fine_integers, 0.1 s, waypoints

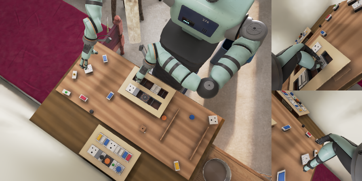R 506 -351 174, 0 0 -100, 100 0 0, 81, tips 13 -10 103, 18 89 104, 3 90 105. L 420 -104 87, 1 -1 -100, -100 0 -1, 1, tips 12 -29 104, 13 -48 105, 5 -37 62. Base. Camera 708 57 1107, -20 -13 -97, -55 83 0
50556,-35095,17422,22197,22205,35,8060,1260,-1037,10329,1784,8902,10426,338,8965,10527,42047,-10412,8724,-22180,22242,-215,127,1245,-2865,10400,1343,-4825,10459,539,-3679,6211,0,0,0

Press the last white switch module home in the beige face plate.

50775,-35141,17312,22220,22233,0,8060,1258,-1031,10331,1784,8896,10429,337,8960,10529,42018,-10313,7470,-22207,22259,-23,0,1340,-3692,10165,1439,-4198,10211,538,-3677,6104,-3,12,1
